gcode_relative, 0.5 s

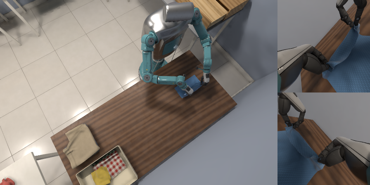R 578 -120 107, 8 11 -99, 95 29 10, 0, tips 16 36 125, 21 48 125, 6 47 125. L 581 69 84, 8 -10 -99, -94 33 -11, 0, tips 16 -39 123, 21 -54 125, 5 -53 124. Base. Camera 650 -747 1487, -24 17 -96, 57 82 0

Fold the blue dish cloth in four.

T1 G91 G1 X-42.4 Y0.4 Z-20.2 A-0.8 B2.7 C0.2 S0.0
T2 G91 G1 X-29.5 Y0.4 Z-14.2 A0.8 B2.9 C0.1 S0.0
